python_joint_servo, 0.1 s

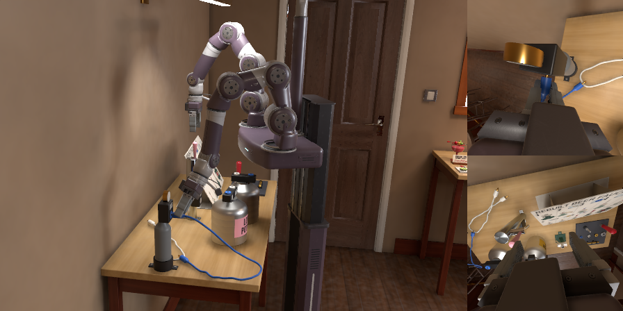R joints 35 5 21 121 0 33 -16, 298 -355 398, 0 0 -100, -32 -95 0, 94. L joints -6 9 83 80 -135 30 113, 422 232 217, 50 31 -81, -29 -82 -50, 19. Torso joints 942. Base. Camera 549 1717 865, -20 -94 -28, -98 20 3
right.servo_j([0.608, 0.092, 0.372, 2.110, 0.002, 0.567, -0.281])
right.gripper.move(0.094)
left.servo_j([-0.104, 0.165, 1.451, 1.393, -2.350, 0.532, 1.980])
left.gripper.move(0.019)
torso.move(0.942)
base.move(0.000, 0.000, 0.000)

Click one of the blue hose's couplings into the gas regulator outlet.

right.servo_j([0.605, 0.100, 0.371, 2.101, 0.001, 0.571, -0.277])
left.servo_j([-0.113, 0.206, 1.416, 1.362, -2.323, 0.515, 1.948])
left.gripper.move(0.000)
